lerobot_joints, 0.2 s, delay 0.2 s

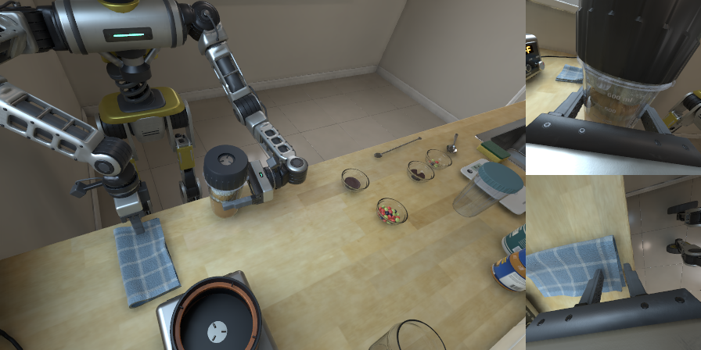R joints 105 20 -128 88 -79 55 151, 501 -107 29, 12 0 -99, -99 -2 -12, 37. L joints 43 15 -11 50 101 -99 90, 526 107 84, -12 -98 -14, -99 12 0, 86. Torso joints 476. Camera 929 -54 633, -56 38 -74, 45 89 12
{"right_j1.pos": 104.9, "right_j2.pos": 19.9, "right_j3.pos": -128.2, "right_j4.pos": 87.9, "right_j5.pos": -79.2, "right_j6.pos": 55.2, "right_j7.pos": 150.9, "right_grip.pos": 33, "left_j1.pos": 43.4, "left_j2.pos": 15.3, "left_j3.pos": -11.3, "left_j4.pos": 49.6, "left_j5.pos": 101.1, "left_j6.pos": -98.8, "left_j7.pos": 90.4, "left_grip.pos": 78, "t1.pos": 475.6}

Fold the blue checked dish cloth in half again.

{"right_j1.pos": 102.2, "right_j2.pos": 19.0, "right_j3.pos": -129.1, "right_j4.pos": 86.1, "right_j5.pos": -80.6, "right_j6.pos": 53.4, "right_j7.pos": 151.0, "right_grip.pos": 33, "left_j1.pos": 43.7, "left_j2.pos": 15.2, "left_j3.pos": -11.3, "left_j4.pos": 49.0, "left_j5.pos": 101.1, "left_j6.pos": -98.8, "left_j7.pos": 90.4, "left_grip.pos": 69, "t1.pos": 475.6}
